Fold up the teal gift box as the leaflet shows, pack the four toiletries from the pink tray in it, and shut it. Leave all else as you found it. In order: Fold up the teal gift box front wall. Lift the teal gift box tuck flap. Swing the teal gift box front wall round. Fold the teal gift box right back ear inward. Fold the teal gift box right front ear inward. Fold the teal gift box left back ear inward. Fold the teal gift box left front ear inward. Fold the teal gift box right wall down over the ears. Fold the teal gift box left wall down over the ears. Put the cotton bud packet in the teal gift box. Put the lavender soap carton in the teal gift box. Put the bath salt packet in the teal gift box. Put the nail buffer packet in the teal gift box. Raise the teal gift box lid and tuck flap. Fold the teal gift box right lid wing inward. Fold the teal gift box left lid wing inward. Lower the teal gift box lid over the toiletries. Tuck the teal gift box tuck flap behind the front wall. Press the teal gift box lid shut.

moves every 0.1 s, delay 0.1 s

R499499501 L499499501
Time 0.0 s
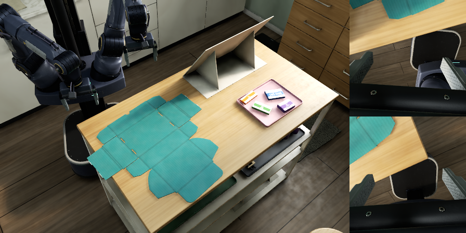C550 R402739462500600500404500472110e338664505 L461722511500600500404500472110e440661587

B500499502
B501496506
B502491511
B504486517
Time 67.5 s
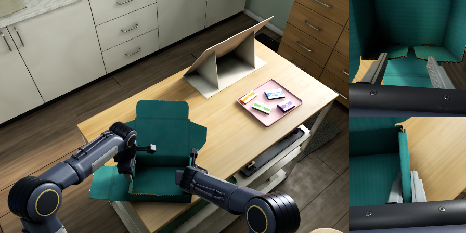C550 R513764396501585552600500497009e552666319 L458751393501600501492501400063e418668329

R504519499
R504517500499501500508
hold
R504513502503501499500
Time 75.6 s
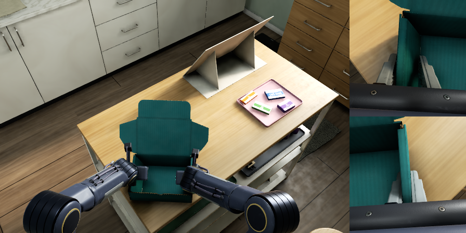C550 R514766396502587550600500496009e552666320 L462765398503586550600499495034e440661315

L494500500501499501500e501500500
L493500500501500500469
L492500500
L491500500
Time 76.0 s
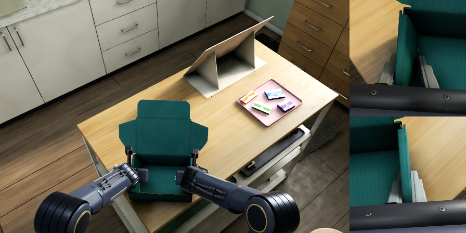C550 R513766396502586550600500496009e552666320 L460765399503585552600499496024e438660315

hold
L499501500500500502500
hold
hold
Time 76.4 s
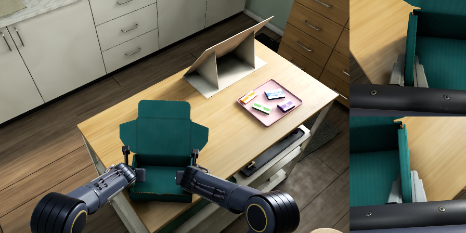C550 R514766396502587549600500496009e552666320 L459765399502586552600500496009e438660315

L499506499500500500508
L499510499
L499515499
L499518499
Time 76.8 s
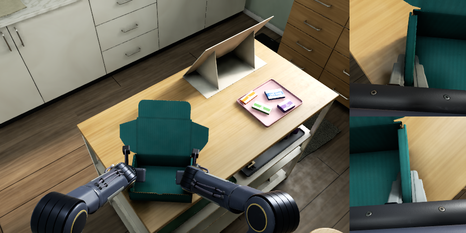C550 R514766396502587549600500495009e552666320 L459765399503586552600500495010e438661316

L499516499500499500508
hold
hold
hold
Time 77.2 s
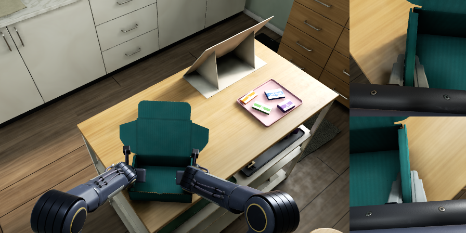C550 R514766396502587549600500495009e552667320 L459766398502587549600500495010e437661317

hold
hold
L499505501503499500490
L499498501503499500522
L499497501
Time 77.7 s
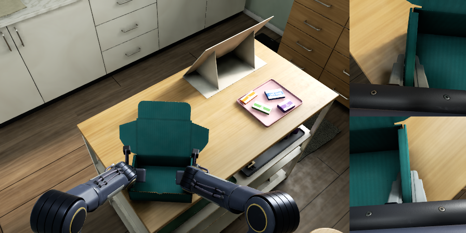C550 R514766396502587550600500496009e552667320 L459766398502587549600500496010e437661316

L500497501504500500500
L500498501
hold
hold
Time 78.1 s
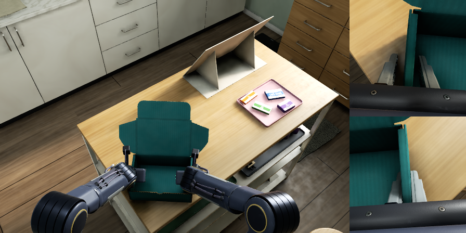C550 R514766396502586551600500496009e552666320 L459765399502586551600500496032e438661315

L500497499501500500509
L500480499
L499461499500500500509
L497452498
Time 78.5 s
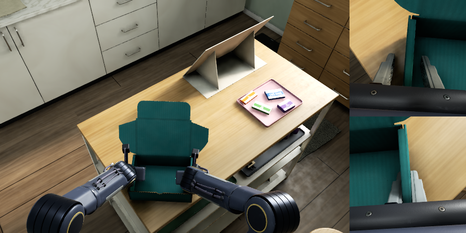C550 R513766396502586551600500496009e552666320 L458757399502586551600500496050e434659311

L493456496499500500503
L483469489495499500500
R499498498 L472480481491498500504
R489488492501498500500 L462489476489498500500
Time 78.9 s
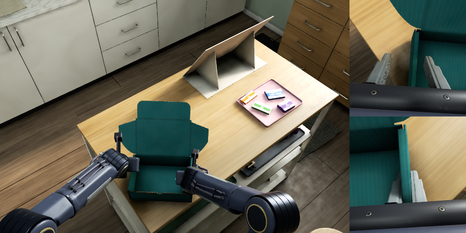C550 R513766396502586551600500496009e552666319 L451743394502589545600500497057e421658303

R478477484501496500500 L458493473488498500503
R469474477500494500500 L456495471488498500500
R468480476500493500500 L456496471487498500504
R479489484 L455496471487498501500
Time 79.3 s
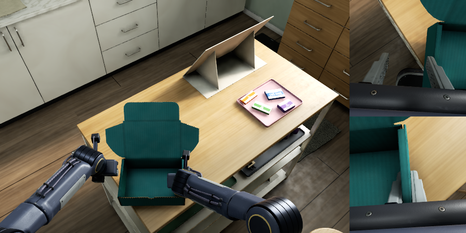C550 R502757388498585552600499504009e551663313 L433741383501596529600499500064e410659295

R493497494 L457495472487497501503
L457495472487497500500
R500500499500499501500 L457495472488498500503
R500499499 L457495472488498501500
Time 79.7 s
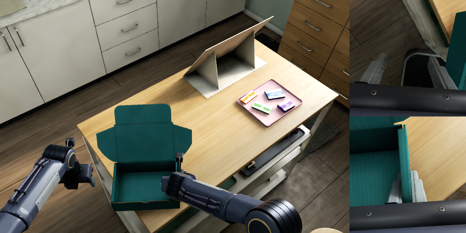C550 R500756386498586552600499505009e551663313 L417739372501599513600499503070e406660290

R500499499500500501500 L460495474488498501500
L475496484492499500500
L491499493
L499500498
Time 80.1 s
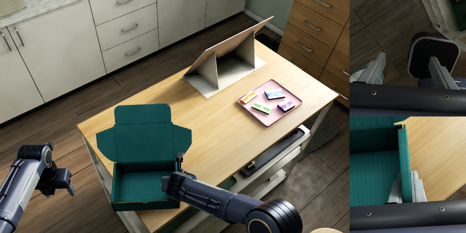C550 R500756386497586551600500506009e551663313 L403737364501600500600499505070e403661287

R501499499
hold
hold
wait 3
B500496504
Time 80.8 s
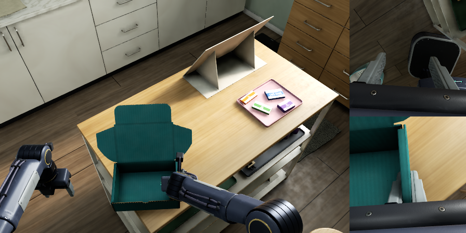C550 R500756386497586551600500506009e551663313 L403737364500600500600500505070e403661287

B500487516
B500473532
L503498499 B501460547
B502450559
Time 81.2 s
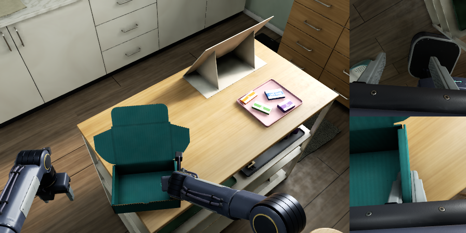C550 R500756387493586551599500514009e558663318 L406737356501600500599499513070e413661280

R502500499 B503444566
B503442567
B502444566
B502451558
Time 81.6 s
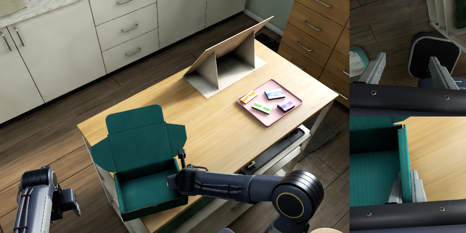C550 R502756390483586548594500533009e571663333 L415737341500600500595500533070e436661268

B501460548
B501474532
B500488515
B502491507
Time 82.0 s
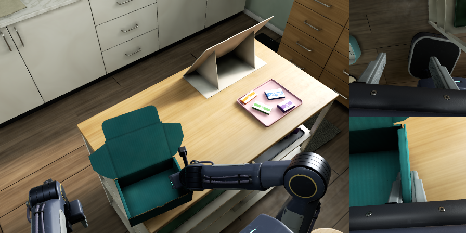C550 R502756391478586546590500543009e576663342 L420737334500600500591500542070e448661263

B506482512
B512467522
B517455531
B520448535
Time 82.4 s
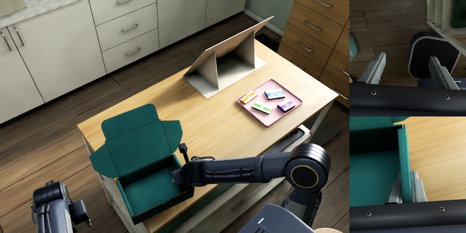C550 R504756396476586546588500547009e580663349 L425737335501600500589499546070e455661265

B521445538
B520446538
B518452534
B515461527
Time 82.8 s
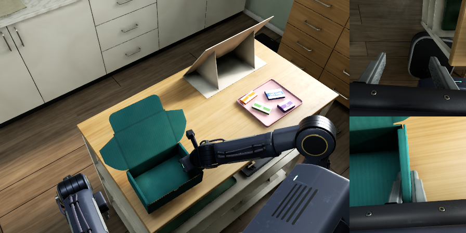C550 R510756411470586542582500557009e591663375 L439737341500600500582500557070e479661276

B510474518
B504488509
hold
hold
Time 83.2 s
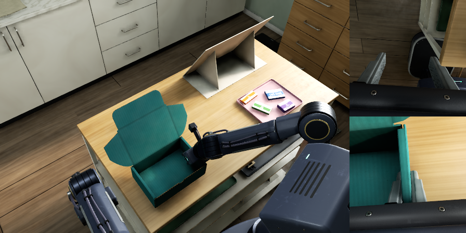C550 R510756414469586541580500560009e594663382 L442737342500600500580500559070e484661278

hold
hold
hold
hold
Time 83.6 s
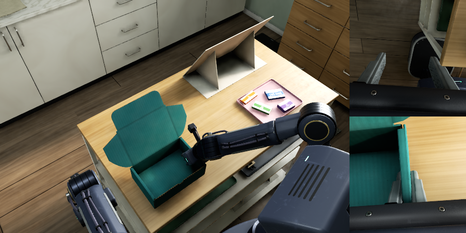C550 R510756414469586541580500560009e594663382 L442737342500600500580500559070e484661279

R501509499
R500518499
R500523499
R500522498500500500523
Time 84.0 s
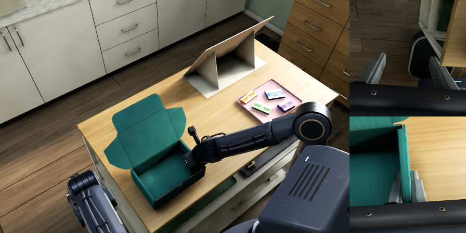C550 R510763414469586541580500560009e590664383 L442737342500600500580500559070e484661279

R500512498
R501503499
hold
hold
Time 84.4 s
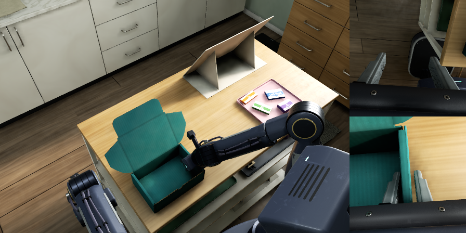C550 R510766414469586541580500560032e588665384 L442737342500600500580500559070e484661279

hold
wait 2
R501479500501500501510 L501497511506504497500
R502457501501500501519 L501495522511508493497
R506448502 L501494526513510492500
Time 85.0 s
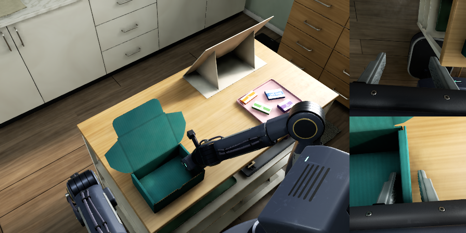C550 R510760414469586541580500560032e593663382 L442737346504600506583494556070e484660281

R513456504499499499523 L500494526514510492500
R526468508498497497500 L500493527514510492500
R539480512496496496504 L500493527514510492500
R547488515495496495500 L501493526514509492500
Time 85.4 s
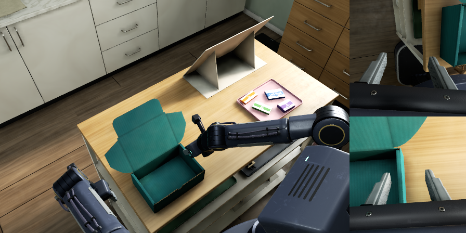C550 R518743417470587538578499562059e607661374 L442734357518596523588474540067e483660289

R550491517495495494503 L500493526514509492500
R550494520495495494500 L500493526514510492500
R547497523495495495500 L500493525514510492496
R542501528495495495500 L500492524514510492500
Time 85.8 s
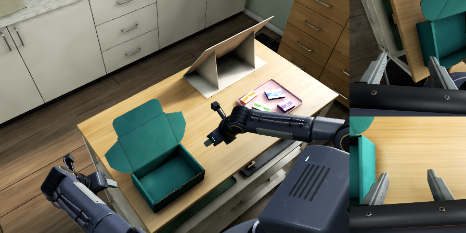C550 R536740424474592531574499567062e615661368 L442732367532587537588458522067e481660297

R539505534496495494500 L501492524514510492495
R539508538496495494500 L501492525514510491500
R538508538495495494500 L501492525514510491500
R537507537495495494500 L500492524513509492500
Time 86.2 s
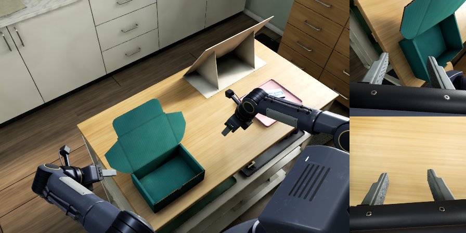C550 R555743440480596521568498573062e615662372 L441728379550572548583444497062e472665309

R538508538496495494500 L500492524514509492500
R538509539496495494500 L500492524514510492497
R537508538496495494500 L500491523513510492500
R538508539495495494500 L500491524514510491500
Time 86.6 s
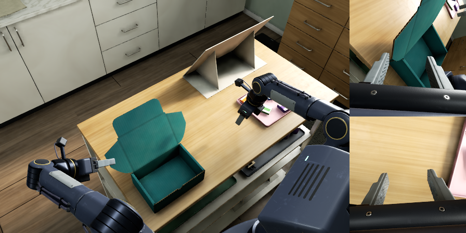C550 R571746457487598513562498578062e612666384 L441725390565555552574438473059e464673318

R537508539495496495500 L501491523514510491500
R537508539496496495500 L500491523514510491500
R536507537496495495500 L500491522514509492497e482528523
R538507538496495494500 L499492522514509491500
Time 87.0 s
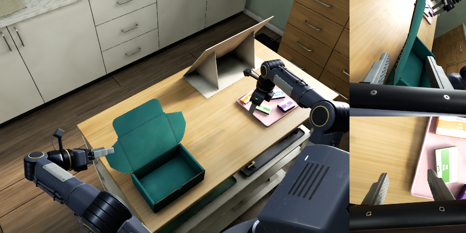C550 R585749472493600506558499582062e611672395 L441722399577538551562437453059e457681324

R536507536496496494500 L500492521513509492500
R522505522498497497500 L500495512508506495500
R507501506500499499500
hold
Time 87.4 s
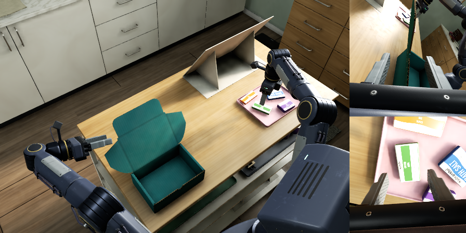C550 R598753486499600499552501585062e609684408 L440719408586521545548441436056e451693333

hold
hold
hold
L500500499
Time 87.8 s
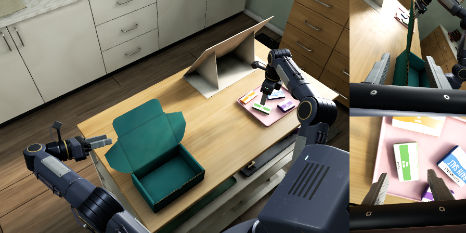C550 R598752486500600500552500585062e609684408 L440719407586521546549441436056e451693333

R499499500
hold
R500499499
L500499498
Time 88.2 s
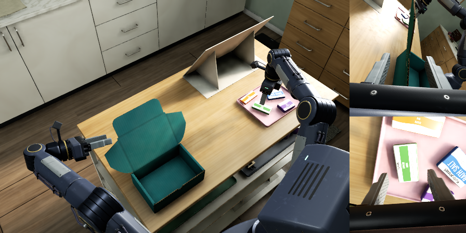C550 R598752486500600500552500585062e609684408 L440719407586521546549441436056e450693333

hold
R500507499
R500521499
R500529498
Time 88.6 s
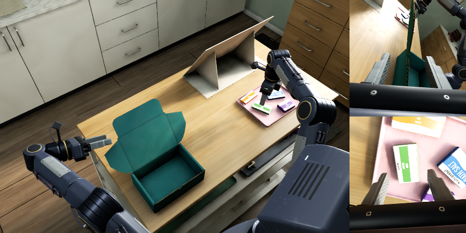C550 R598756486500600500552500585062e609685409 L440719407586521546549441436056e450693332

R500526498500499500500e504508506
R500520498
R500516499
R500511499
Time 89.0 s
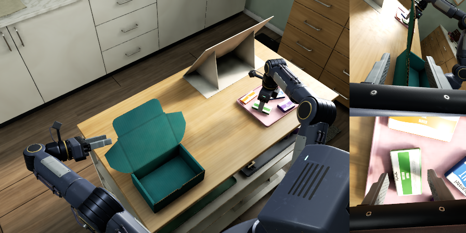C550 R598766486500600500552500586062e610687411 L440719407586521546549441436056e450693332

L500500499
hold
hold
R500499500500500500460
R500499500500500500460
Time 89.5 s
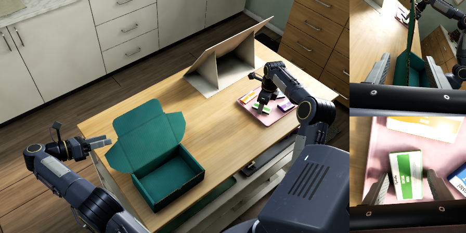C550 R598768485500600500552500586062e610687411 L440719407586521546549441436056e450693333

R500499499500500500460
hold
hold
R500499499500500500460
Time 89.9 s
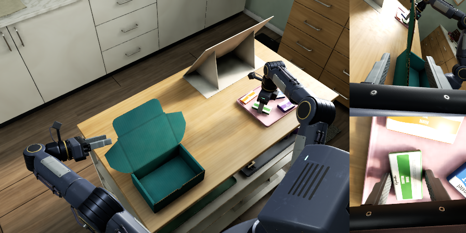C550 R598768486500600500552500586045e610687411 L440719407586521546549441436056e450693333

R501499499500500500490
R501499499500500500490
R500499499500500500490
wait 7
R501499498
hold
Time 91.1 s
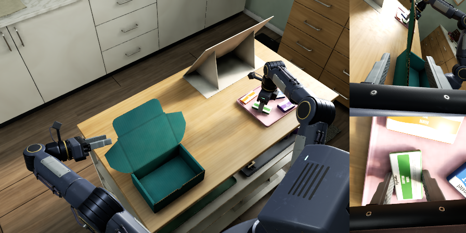C550 R598768485500600500552500586044e610687411 L440719407586521546549441436056e450693333

hold
hold
R499480493
R498463485500501500500
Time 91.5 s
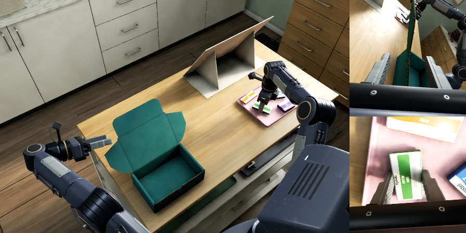C550 R598765485500600500552500586044e611686410 L440719407586521546549441436056e450693333

R496458473500503500500
R494465464500503500500
R491469459500503500500
R487474458500504500500
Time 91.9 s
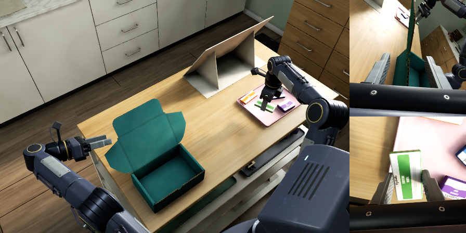C550 R595749471500600501555499583044e612673396 L440719407586521546549441436056e450693333

R476483462499504500500
R466491465499504500500
R459497467499503500500
R457498468500503500500
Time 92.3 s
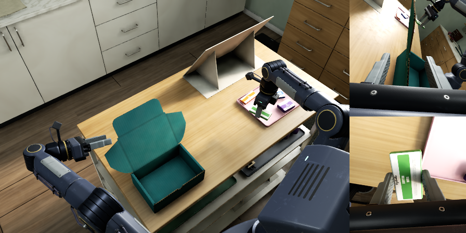C550 R582745456500600500560500580044e612667385 L440719407586521546549441436056e450693333

R457498469500504501500
R457499469500504501500
R457499469499503500500
R457499470499503500500
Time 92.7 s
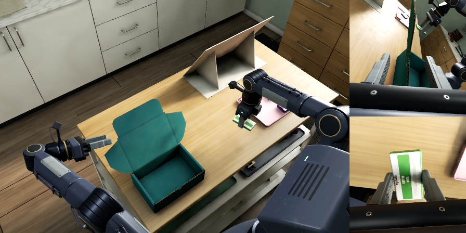C550 R563744443500600500564500577044e609665382 L440719407586521546549441436056e450693333

R457499469500504501500
R455499468500504501500
R456499469500503500500
R457499470500503500500
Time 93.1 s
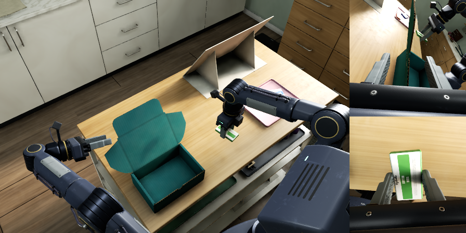C550 R544744430500600500568500573044e604664383 L440719407586521546549441436056e450693333

R457499469500504501500
R457499469500504501500
R456499469500503500500
R457499469500503500500
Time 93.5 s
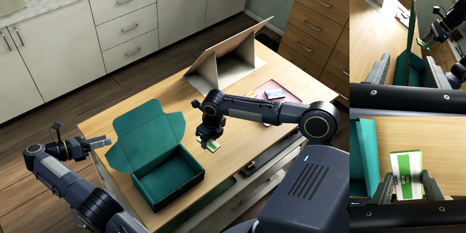C550 R528744418500600500572500570044e597664384 L440719407586521546549441436056e450693333

R457499469500504501500
R458499470500504501500
R457499470499503500500e467507505
R456499469500503500500e464508503
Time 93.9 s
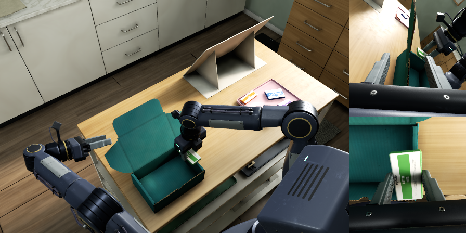C550 R507744404501600500576500566044e581666386 L440719407586521546549441436056e450693333

R457500469500504501500
R458502470500504501500
R458507472500503501500
R462512476500503501500
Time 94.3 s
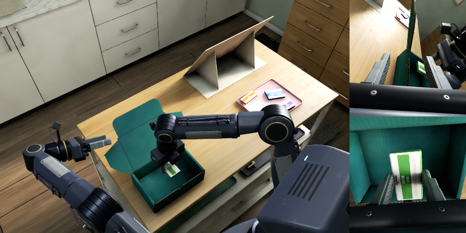C550 R488745391500600500579500561044e565670384 L440719407586521546549441436056e450693333

R476509485
R492503495
hold
hold
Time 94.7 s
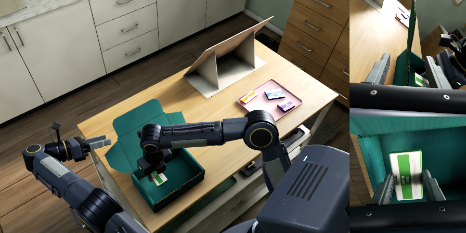C550 R481748387500600500580500560044e558673383 L440719407586521546549441436056e450693333

hold
hold
R502499501
R503499501
hold
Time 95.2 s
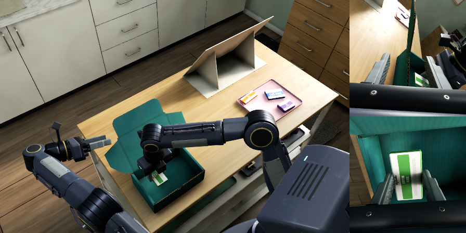C550 R481748387500600500580500560044e559673383 L440719407586521546549441436056e450693333

hold
hold
R501518500
R501535500
R501539500
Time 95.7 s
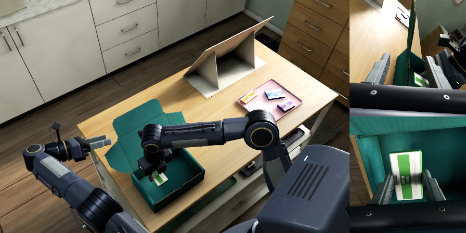C550 R482753388500600500580500560044e557674384 L440719407586521546549441436056e450693333

R501534500500500500500
R501528500
R501519500500500500512
R502511499
